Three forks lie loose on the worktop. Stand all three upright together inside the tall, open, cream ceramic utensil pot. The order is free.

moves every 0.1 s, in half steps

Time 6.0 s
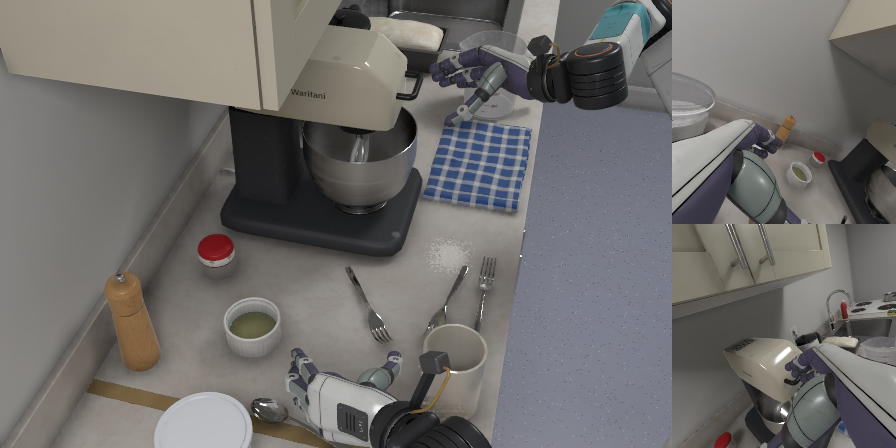C542 R543664499416553494488493599093t515490622i521603619m504605623r487605619l472601598e630659543 L505690398505543590600497496093t515510622i521397619m504395623r487394619l472398598e563737322

hold
Rm500499500
Ri498500500m500485501r500493502l500498501
Ri496500500m500461494r500464501l501481507
Ri495500500m501443477r501442485l504457503
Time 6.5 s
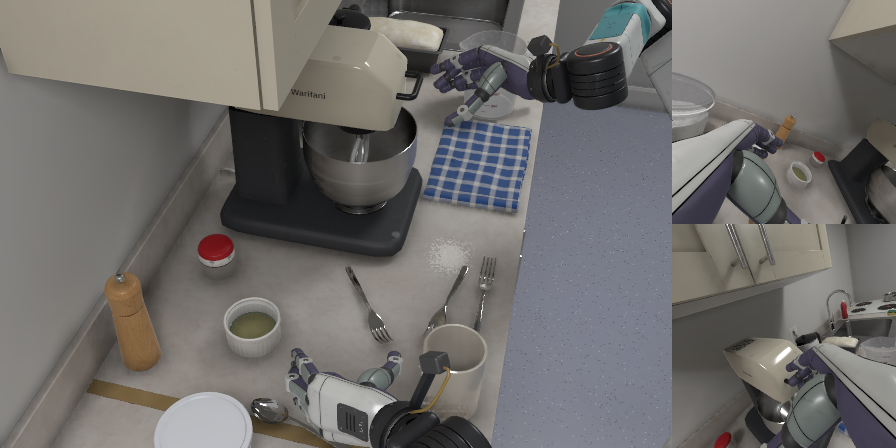C542 R543664499416553494488493599085t515490622i518603619m504577621r487582623l472590604e630659543 L505690398505543590600497496093t515510622i521397619m504395623r487394619l472398598e563737322

Rm502450466r503440464l509440482
Rm502471471r504462462l509452467
Rm501489484r503485473
Rm501497494r501498490l502495487
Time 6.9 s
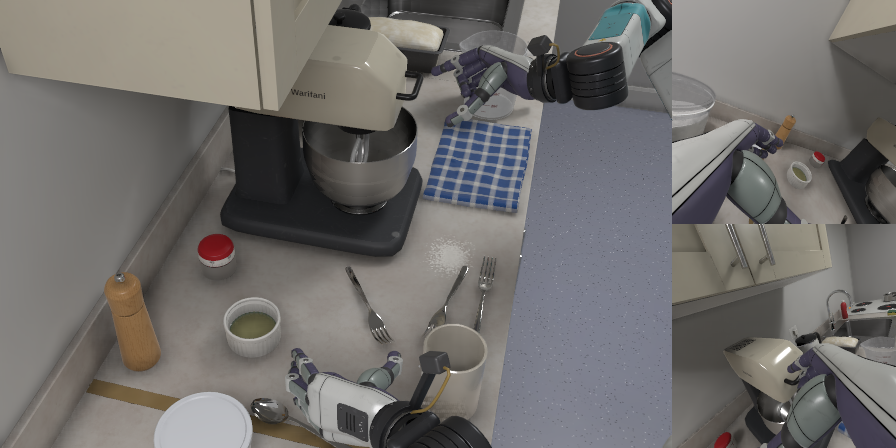C542 R543664499416553494488493599065t515490622i516603619m506537589r491532582l481533575e630659543 L505690398505543590600497496093t515510622i521397619m504395623r487394619l472398598e563737322

Rr500499495l502499494
R502502498502498498500t500504500i499497501r500499497l501499497
R501506494503496496500t500508500i499494502
R501512490507492493500t500510500i500491503r500499498
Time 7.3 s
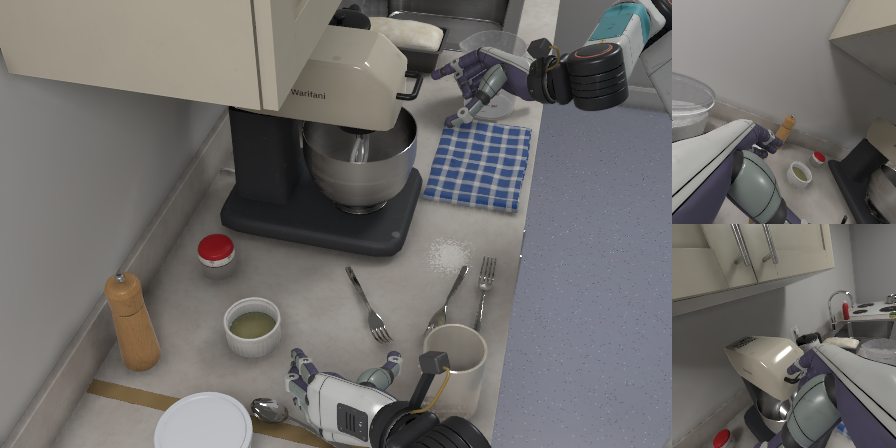C542 R543665498417555493486491599057t515496622i515599620m507537587r491532579l481532571e630659543 L505690398505543590600497496093t515510622i521397619m504395623r487394619l472398598e563737322

R500520482510488487500t500511500i500490503 L502498500
R501528476514484482500t500511500i500490502r500500499
R502532471517480479500t500511500i500490502
R502534469519478477500t500510500i500489501
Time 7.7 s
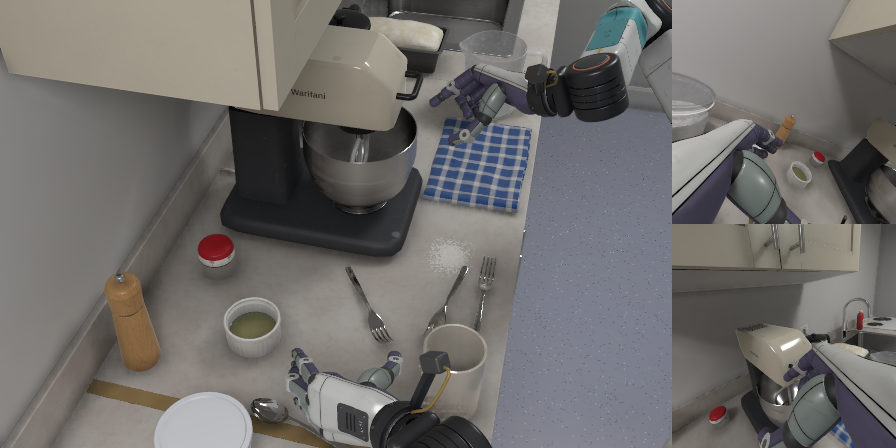C542 R544671493425566490474484595040t515507622i515588622m507537587r491531578l481532571e628659542 L505689398505543590600497496093t515510622i521397619m504395623r487394619l472398598e563736322

R500534468519476477500t500507500i500489501
R500536468519476477500t500505500i500489500
R502536469517478476500t500504500i500490500e487490492
R502538469517478476500t500505500
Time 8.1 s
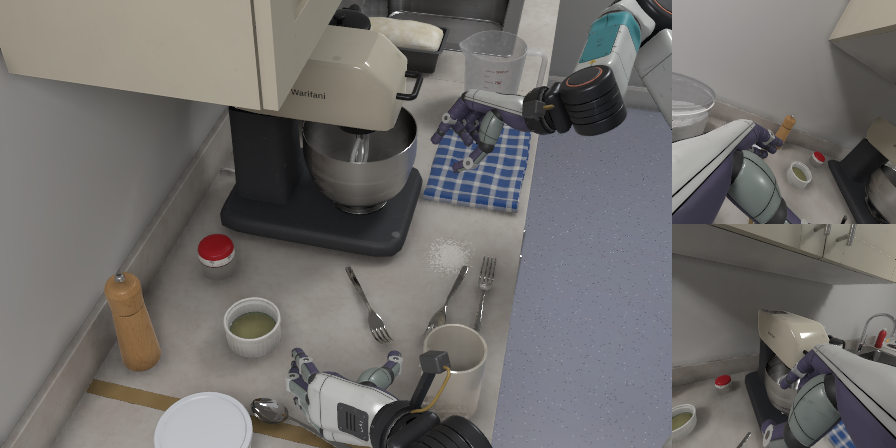C542 R544680486442581489452478585023t515516622i515573623m507537587r491531578l481532571e625658541 L505689398505543590600497496093t515510622i521397619m504395623r487394619l472398598e563736322

R500538470519478477500t500507500i500494500
R498544472519478477500t500508500
R499550474519478477500t500508500
R499558478517478478500t500503500
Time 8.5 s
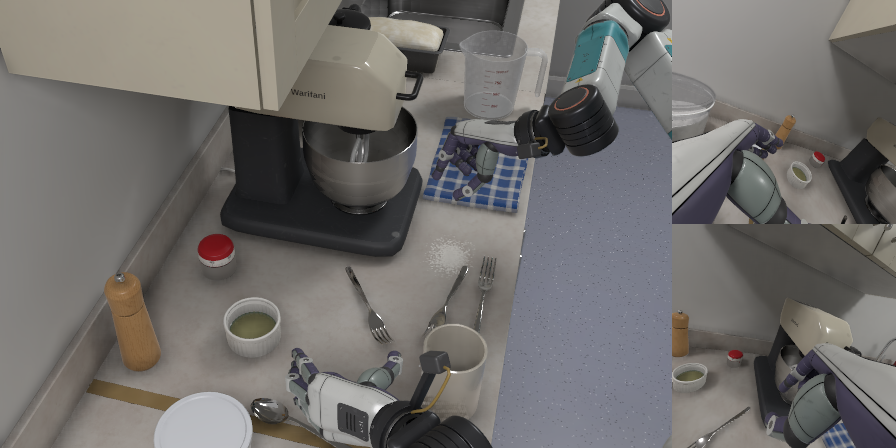C542 R545692480459591493434476571012t515525622i515568623m507537587r491531578l481532571e619658539 L505689398505543590600497496093t515510622i521397619m504395623r487394619l472398598e563736322

R500564482517478478500i500498500
R500568484519478477500t500502500i500499500e475508491
R498568484519478477500
R498568484517478478500
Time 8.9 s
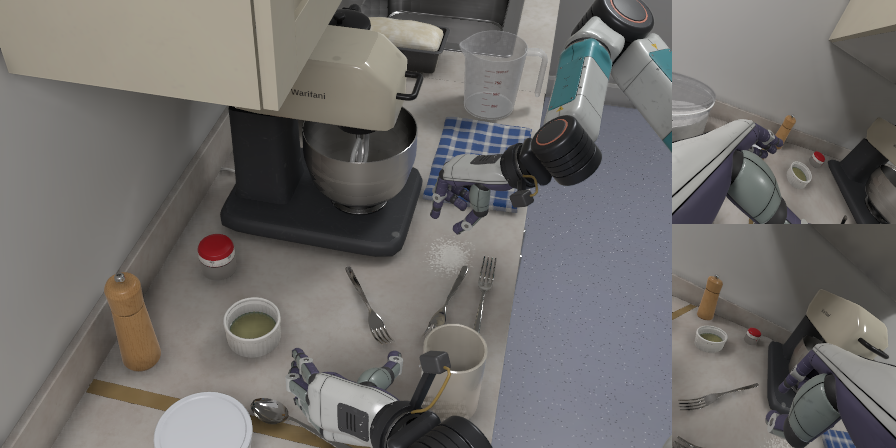C542 R545707476476597501420480556010t515527622i516567623m507537587r491531578l481532571e613660537 L505689398505543590600497496093t515510622i521397619m504395623r487394619l472398598e563736322

R500570484517478478500
R500570484519478477500
R498568482519478477500e461510479
R498570482517478478500e460510475
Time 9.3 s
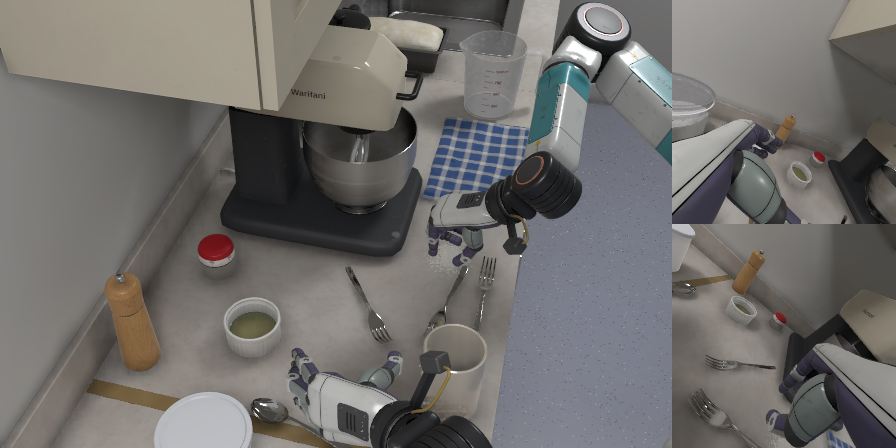C542 R545723473493599513409488539010t515527622i516567623m507537587r491531578l481532571e605664533 L505689398505543590600497496093t515510622i521397619m504395623r487394619l472398598e563736322

R500570482517480478500
R502566484516482482500
R500558484512484484500
R500546488509488489500
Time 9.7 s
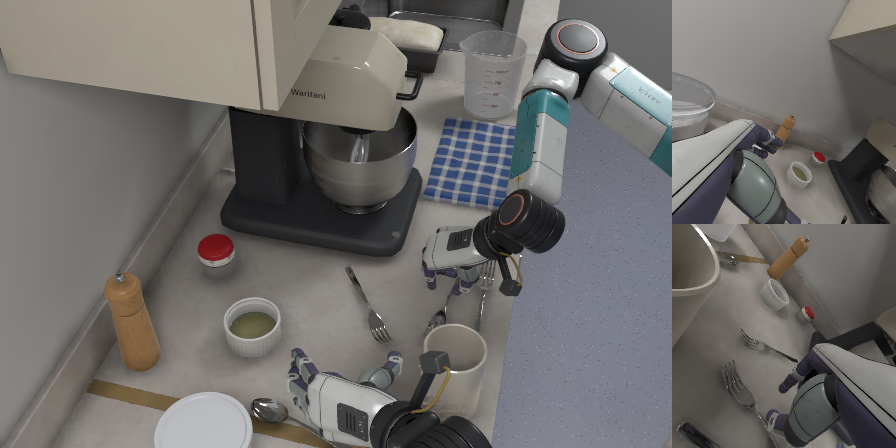C542 R545737470504597523403498526010t515527622i516567623m507537587r491531578l481532571e596668528 L505689398505543590600497496093t515510622i521397619m504395623r487394619l472398598e563736322

R501530492505494493500
R501514496503498496500
hold
R500500500
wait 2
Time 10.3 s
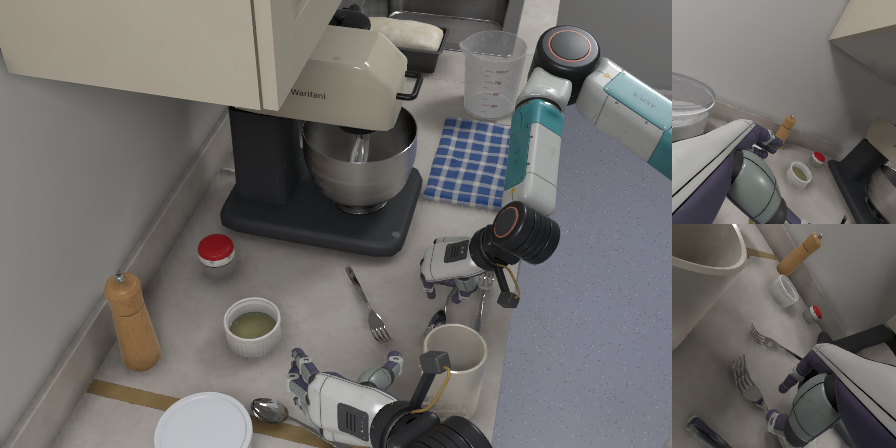C542 R545740469507597525403500524010t515527622i516567623m507537587r491531578l481532571e593670527 L505689398505543590600497496093t515510622i521397619m504395623r487394619l472398598e563736322

R502504500
R502514502
R503524504
R501530504e496512501
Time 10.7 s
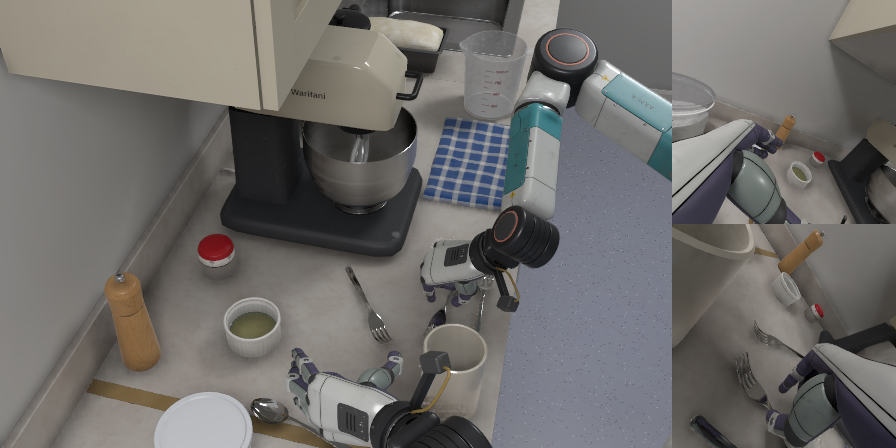C542 R545742470506597525403500524010t515527622i516567623m507537587r491531578l481532571e593672527 L505689398505543590600497496093t515510622i521397619m504395623r487394619l472398598e563736322

R501530504
R503526504
R502516502
hold
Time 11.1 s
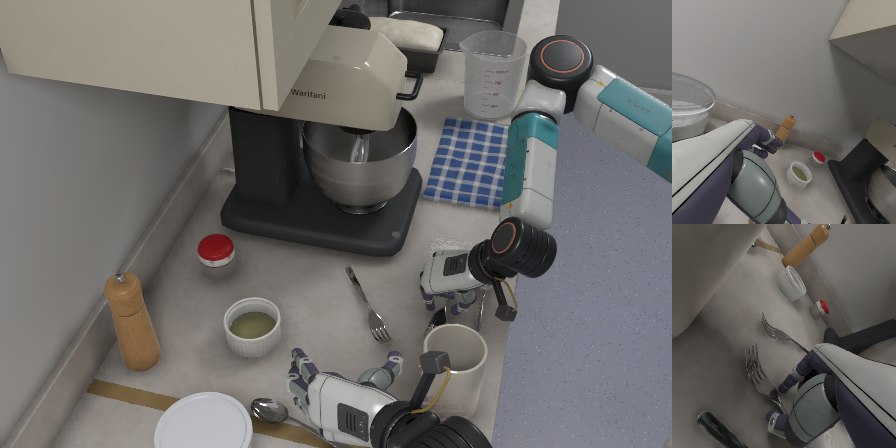C542 R546748470506597525403500524010t515527622i516567623m507537587r491531578l481532571e592675527 L505689398505543590600497496093t515510622i521397619m504395623r487394619l472398598e563736322

R500504502
R500504502
hold
R500502502
R500498502t501501500
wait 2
R502498500
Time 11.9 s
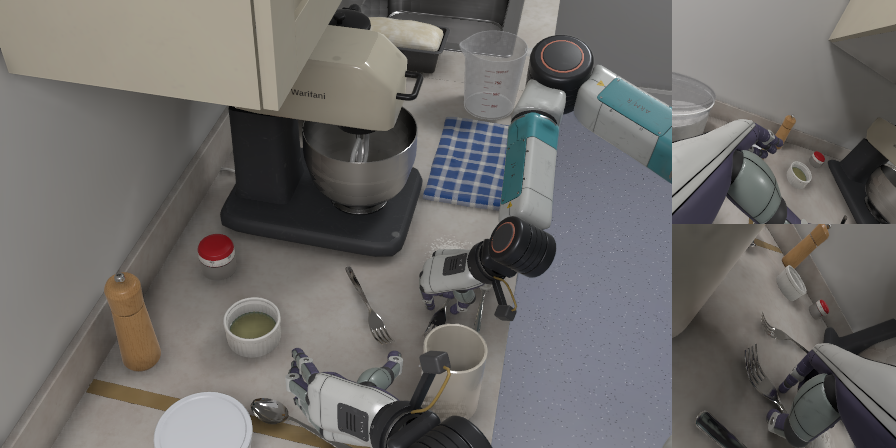C542 R546748470507597525403500524009t515528622i516567623m507537587r491531578l481532571e593675527 L505689398505543590600497496093t515510622i521397619m504395623r487394619l472398598e563736322

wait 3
Rt500502500i500497500
Rt500505500i500494499
Rt500505500
Rt500505500
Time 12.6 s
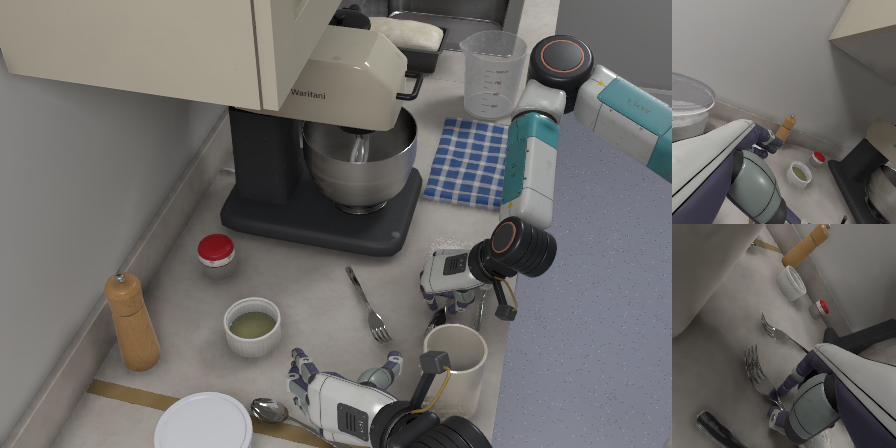C542 R546748470506597525403500524004t515531622i516563622m507537587r491531578l481532571e593675527 L505689398505543590600497496093t515510622i521397619m504395623r487394619l472398598e563736322

Rt500505500i500501500
Rt500504500
Rt500504500
Rt500505500i500502501
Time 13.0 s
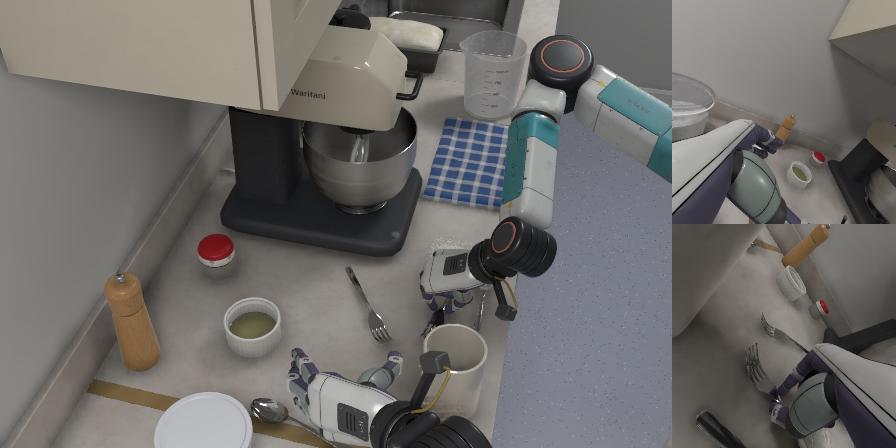C542 R546748470506597525403500524000t515536622i516563622m507537587r491531578l481532571e593675527 L505689398505543590600497496093t515510622i521397619m504395623r487394619l472398598e563736322

hold
Rt499505500i499506501
Rt499503499i499502500
Rt500505497i500495499m500499497r500499498l501500499
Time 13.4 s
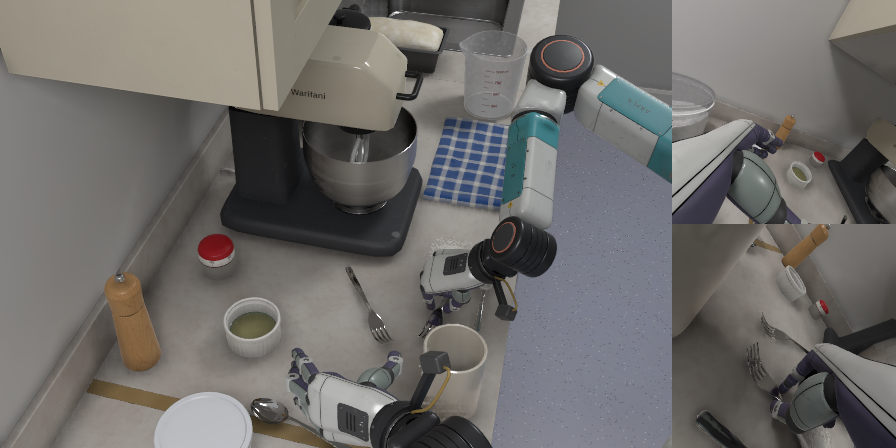C542 R546748470506597525403500524000t515540623i515567623m506537588r491531578l481532571e593675527 L505689398505543590600497496093t515510622i521397619m504395623r487394619l472398598e563736322

Ri501493499m500498496r500499496l501499497
Rt500504498m500498496r500499496l502499496
Rt500506498i501495499m500498496r500499496
Rt501509497i501493499m500498496r500499496l502499496
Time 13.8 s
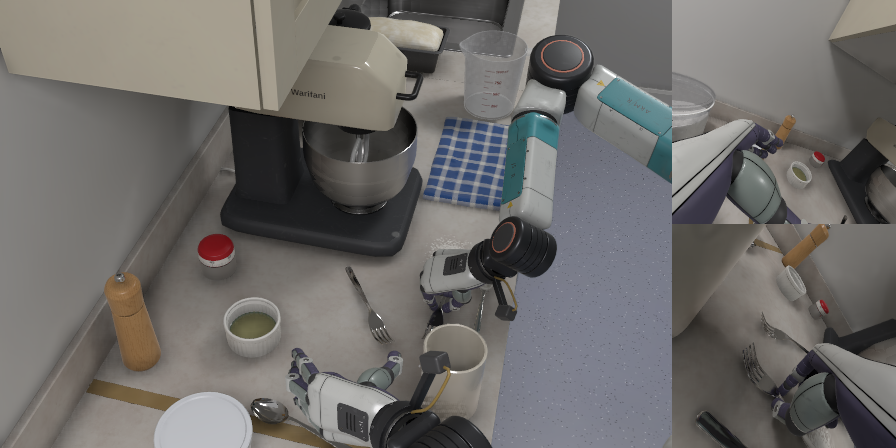C542 R546748470506597525403500524000t516541621i516562622m506536585r491530575l483531567e593675527 L505689398505543590600497496093t515510622i521397619m504395623r487394619l472398598e563736322

Rt500507498i500495499m500498496r500499496l501499496
Rm500498496r500499496l501500496
Rt501509498i501494499m500498496r500499496l501500497
Rt501510497m500499496r500499496l501500497
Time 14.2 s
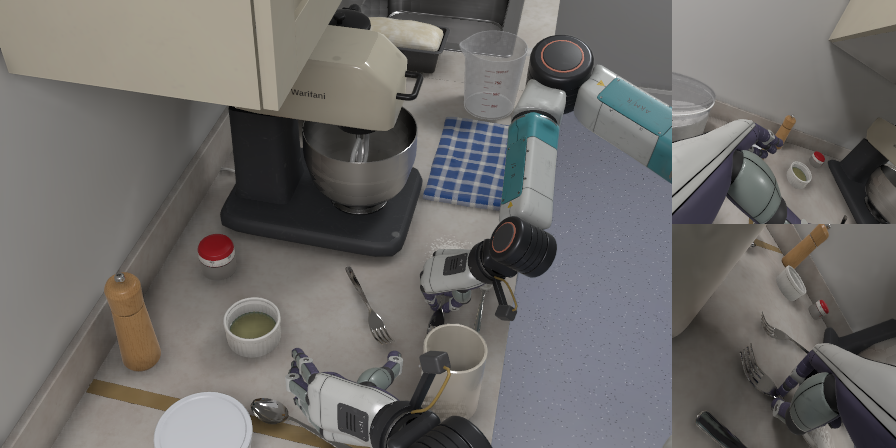C542 R546748470506597525403500524000t516542621i516561622m506535582r492529571l483530562e593675527 L505689398505543590600497496093t515510622i521397619m504395623r487394619l472398598e563736322

Rt501511496i501493498m500499496r500499496l501500497
Rt501512495i501492498m501499496r500499496
Rm501499496r500500496l500501498
Ri501491498m500499496
Ri501490498m500499496r500500497
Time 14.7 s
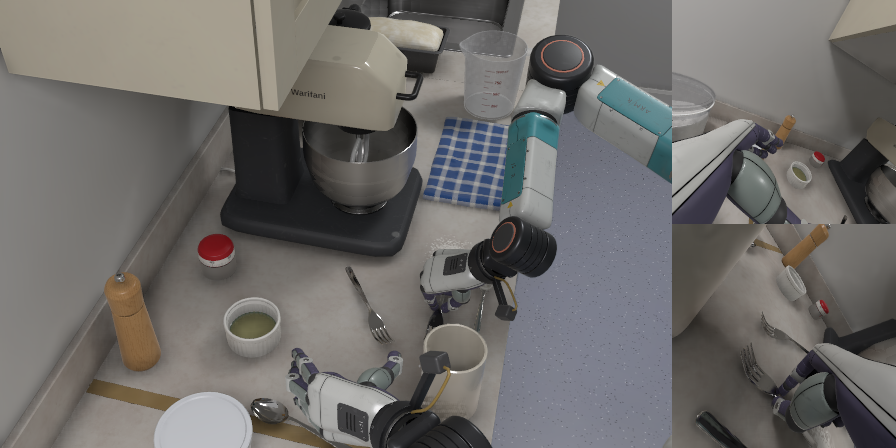C542 R546748470506597525403500524000t516544621i516561622m507535578r492528566l483531557e593675527 L505689398505543590600497496093t515510622i521397619m504395623r487394619l472398598e563736322

Ri502489497m500499496r500501497l501500500
Rt501512495m500499496
Rm500499496
Rm500499496
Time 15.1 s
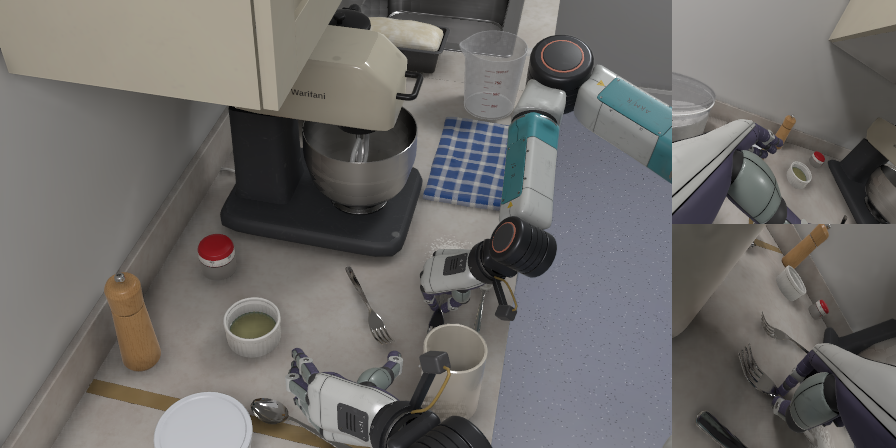C542 R546748470506597525403500524000t516544621i516561622m506534574r492529564l483531557e593675527 L505689398505543590600497496093t515510622i521397619m504395623r487394619l472398598e563736322

Rt501513495i501488497
Rm501499497
Ri502487497
Rt501513494
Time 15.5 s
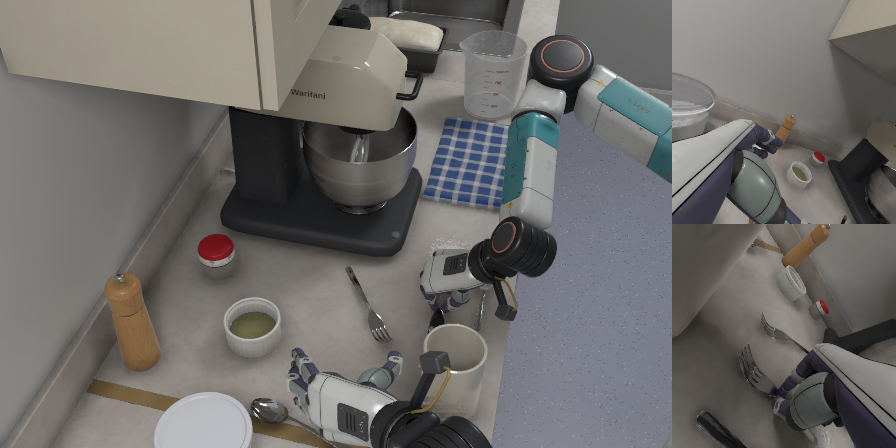C542 R546748470506597525403500524000t516544622i516560622m507534571r492529564l483531557e593675527 L505689398505543590600497496093t515510622i521397619m504395623r487394619l472398598e563736322

R500498500t502514494
R500492500
R500484500
R502468498496500501500
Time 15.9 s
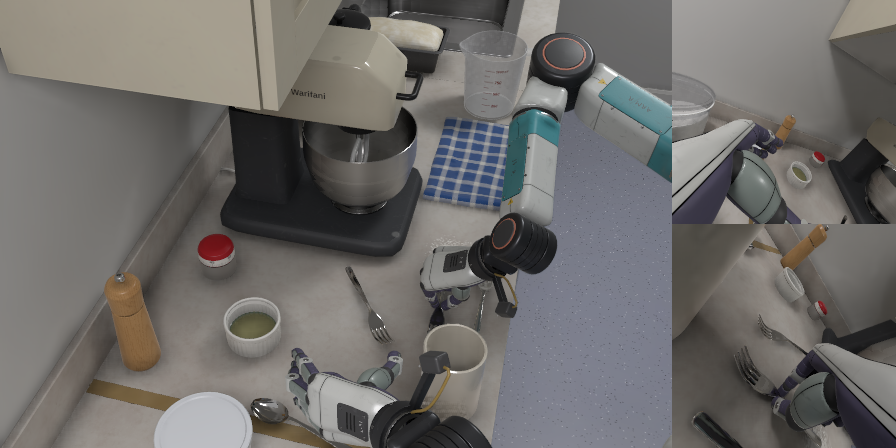C542 R546745470506597525403500524000t516544622i516560622m507533571r492529564l483531557e593674527 L505689398505543590600497496093t515510622i521397619m504395623r487394619l472398598e563736322

R501452494490498501500
R501434492482496502500e537468523
R502420488476496503500e546464526
R502412484470494504500
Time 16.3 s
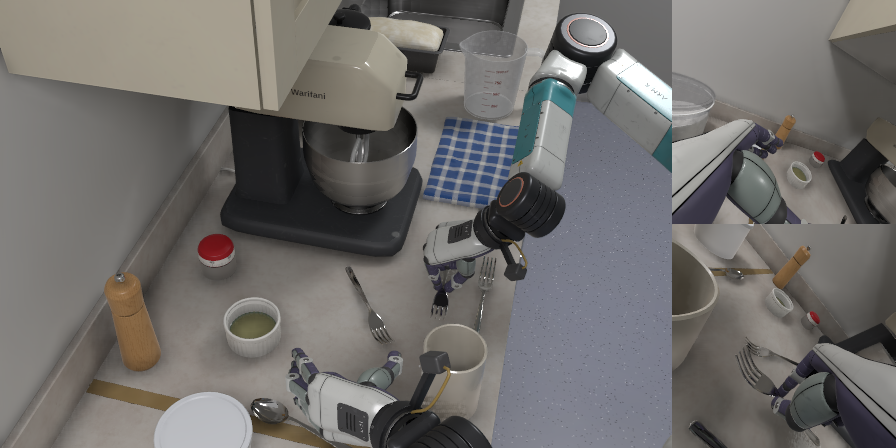C542 R546730467504599510402502521000t516544622i516560622m507533571r492529564l483531557e600668531 L505689398505543590600497496093t515510622i521397619m504395623r487394619l472398598e563737322

R501408480464492503500t502516493
R501406480462492503500t502518492i502486496
R501408480464494503500t502519491i502484495
R501414474464494503500e537490517
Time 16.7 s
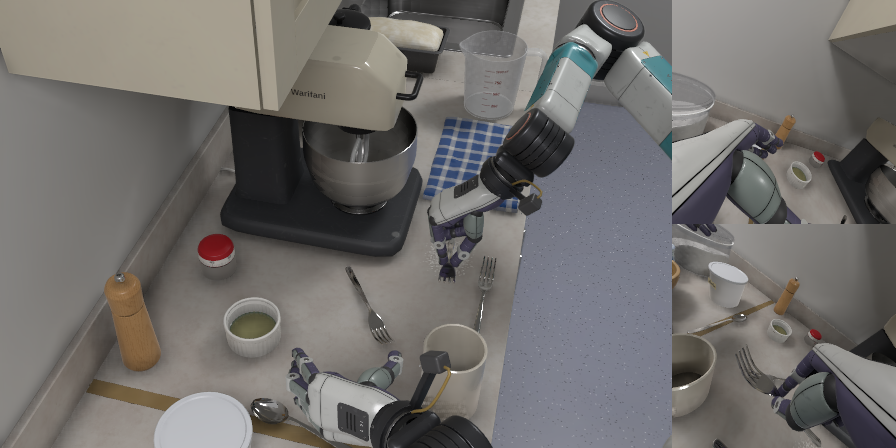C542 R546710462501599483401504515000t516544622i516560622m507533571r492529564l483531557e611665538 L505689398505543590600497496093t515510622i521397619m504395623r487394619l472398598e563737322

R501424466462492503500e528494512
R502434457462492503500t502518491
R502446451462494503500
R498454444464494505500
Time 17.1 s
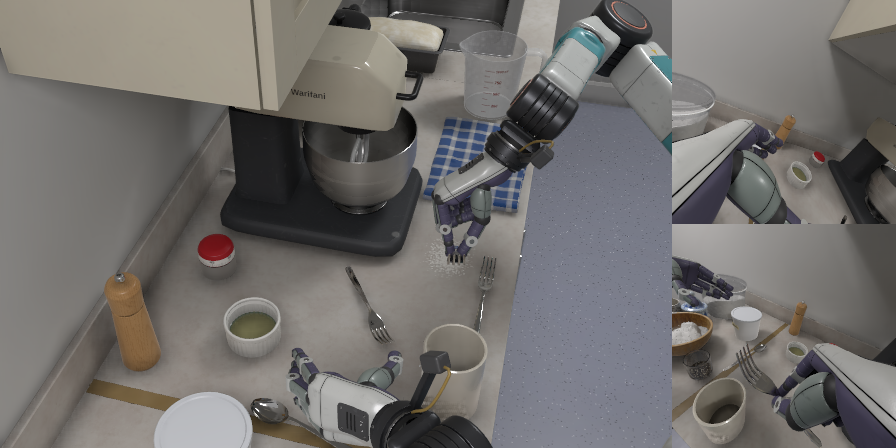C542 R546697452501591459401505509000t516545621i516560622m507533571r492529564l483531557e615665539 L505689398505543590600497496093t515510622i521397619m504395623r487394619l472398598e563736322

R500458441464492505500
R502464439462492503500
R502474439462494503500
R500486437462494503500t502516493i503485496e481522496
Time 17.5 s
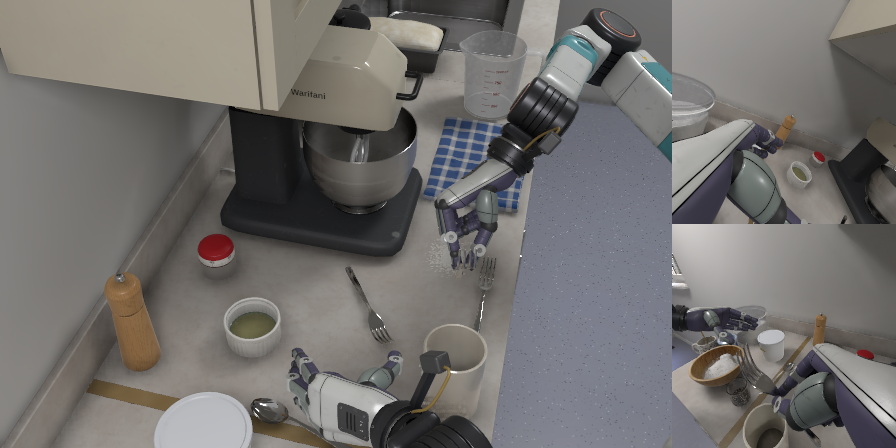C542 R546689438501577436400504503000t516545621i516561622m507533571r492529564l483531557e611669539 L505689398505543590600497496093t515510622i521397619m504395623r487394619l472398598e563736322

R500494437464492505500t502517492i503484495e477530495
R500500443468494504500i503483495e475532493
R502500451472496504500t502518491
R501500466480496503500t501513494i501489497m500499498
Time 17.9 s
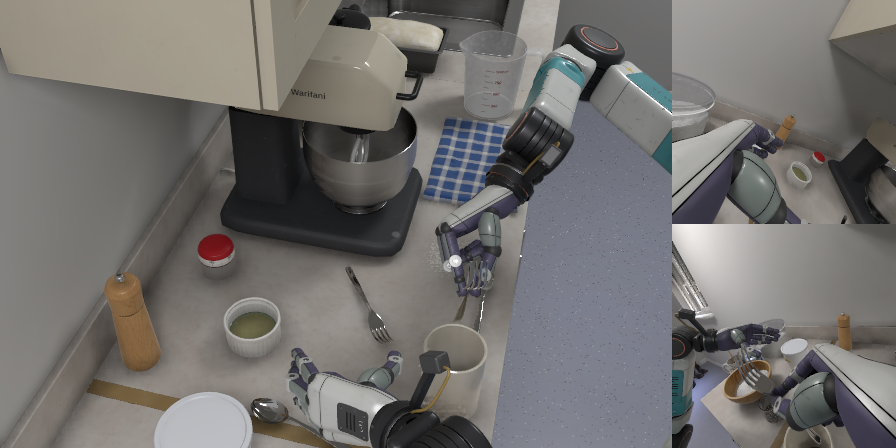C542 R546688424503558418400500497000t516544621i517560622m507533571r492529564l483531557e606675537 L505689398505543590600497496093t515510622i521397619m504395623r487394619l472398598e563736322

R501500480488498502500t500508497i500494499
R501500492m500499499
R502500498498500500500m500499500
Rt501509496r499500499
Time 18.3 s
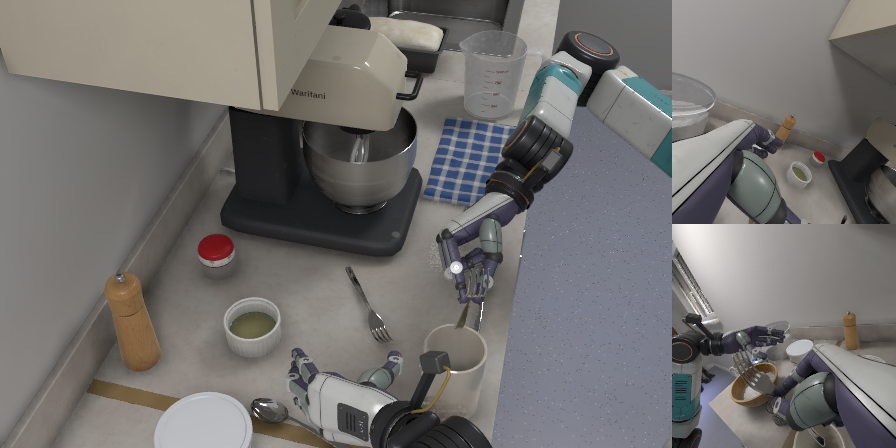C542 R546688422503554416400500496000t516544622i516561622m507533571r492529564l483531557e604678537 L505689398505543590600497496093t515510622i521397619m504395623r487394619l472398598e563736322

hold
R500502502
R498510502504500499500
R497522504508500499500
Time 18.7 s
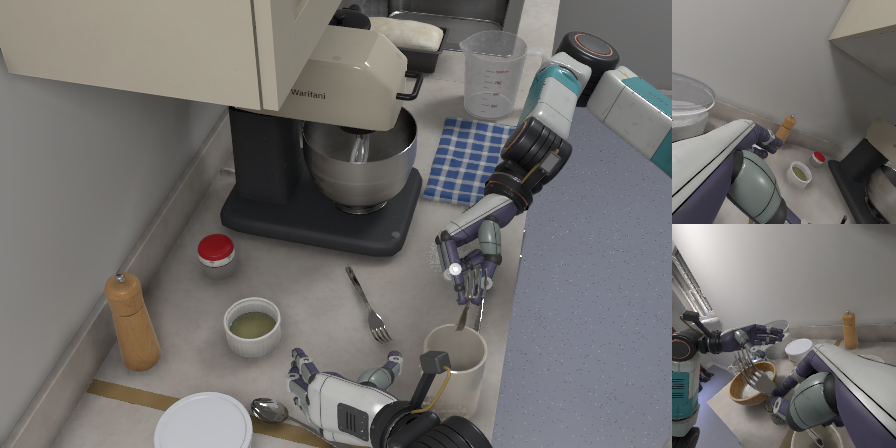C542 R545690423503556417400500496000t516544622i516561622m507533571r492529564l483531557e604678537 L505689398505543590600497496093t515510622i521397619m504395623r487394619l472398598e563737322

R495540509508500501500
R494556513506500501500
R494562515
R492564515498500500500
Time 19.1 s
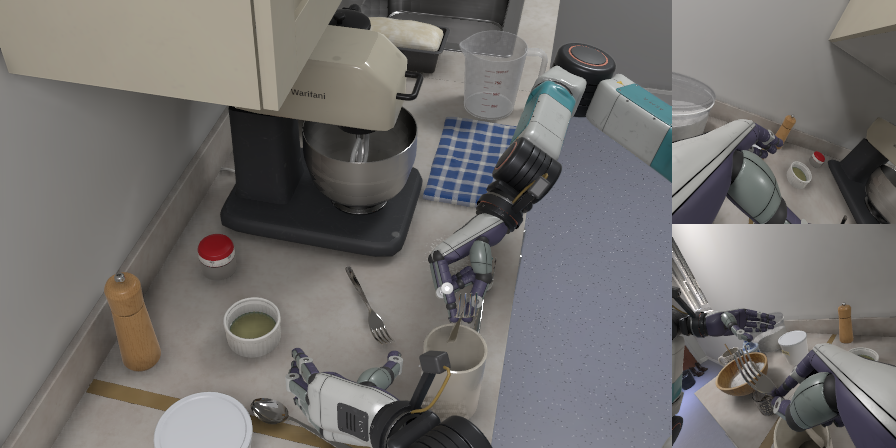C542 R544702425503559419400500496000t516544622i516561622m507533571r492529564l483531557e605684538 L505689398505543590600497496093t515510622i521397619m504395623r487394619l472398598e563737322

R490562513496500501500e511542509
R490558513496500501500e511536507
R491546511496500501500t501510496i501493498l500500501
R493536507496500499500
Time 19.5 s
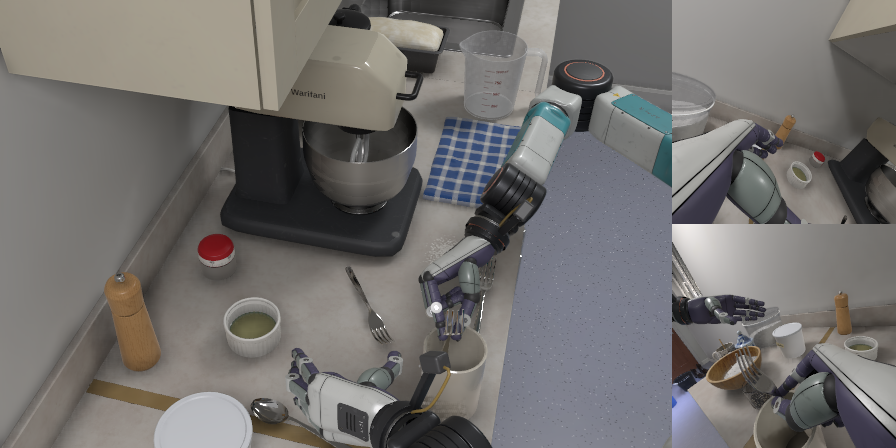C542 R542714428503556417400499496000t516544621i516561622m507533571r492529564l483531557e607692539 L505689398505543590600497496093t515510622i521397619m504395623r487394619l472398598e563737322

R497522504i501492498m500500499
R498512502
R500504502
hold
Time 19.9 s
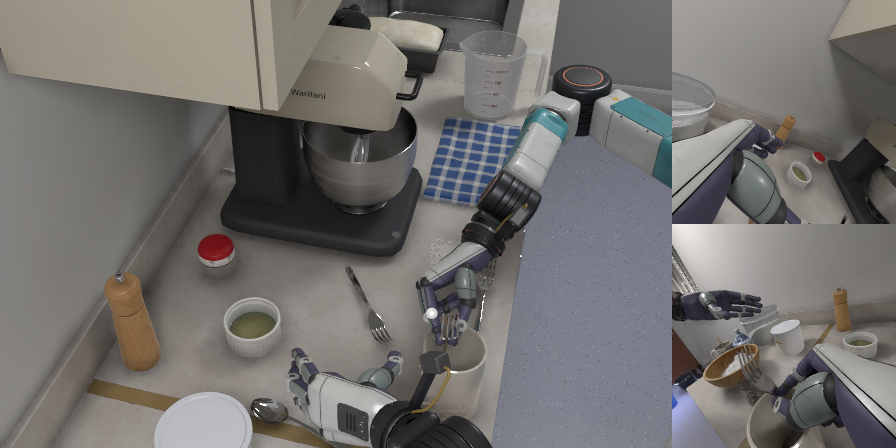C542 R541716429503556417400500496000t516545621i516562622m507533571r492529564l482531557e608695539 L505689398505543590600497496093t515510622i521397619m504395623r487394619l472398598e563736322

hold
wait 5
Rt500506498i501494499r500500499l501500500
Rt500502500i500498500l501500500
Rt500499500i500501500r499500500l500500501
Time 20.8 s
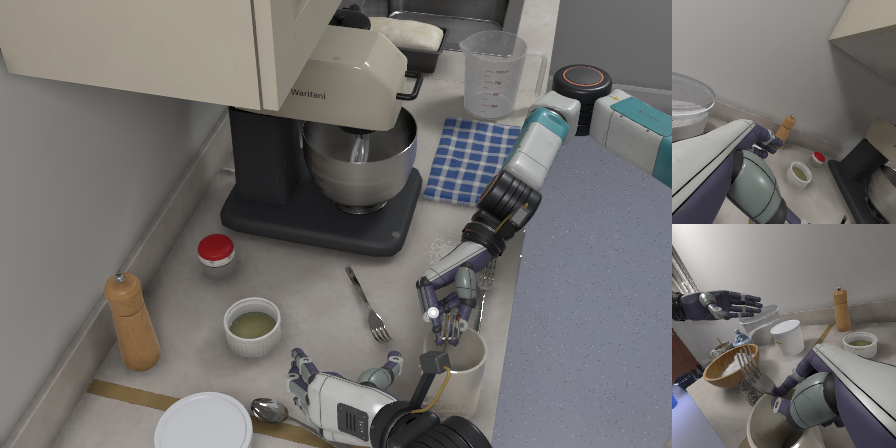C542 R541716429503556417400500496000t516543622i516562622m507533571r492529564l483531557e608695539 L505689398505543590600497496093t515510622i521397619m504395623r487394619l472398598e563737322

Rr499500500l500500501
Rt500500499i500501500r500501500
Rt500500499i500501500r500500499
Rt500497500i500504500r500500499
